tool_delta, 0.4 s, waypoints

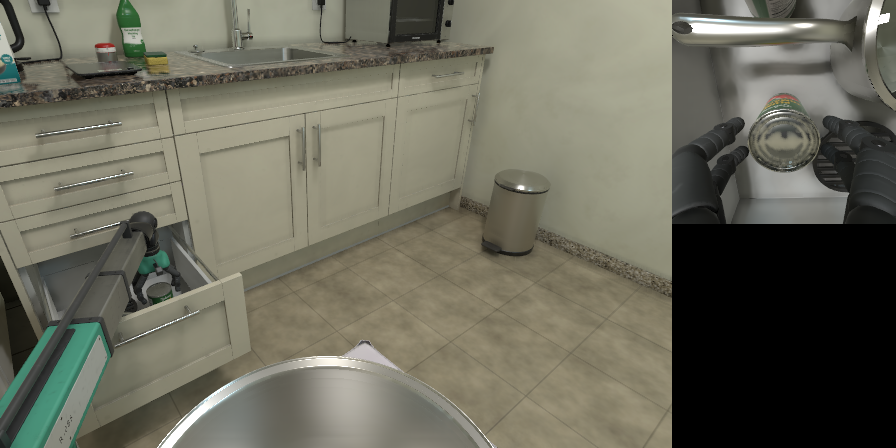R -556 833 1063, 0 100 0, -79 0 -62, 87, tips 19 -52 147, 18 51 147, -18 52 147, -18 -51 146. Camera 1119, 1 48 88, 100 -1 0

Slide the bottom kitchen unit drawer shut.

R500500402500500500499t500500500i500500500m500500500r500500500
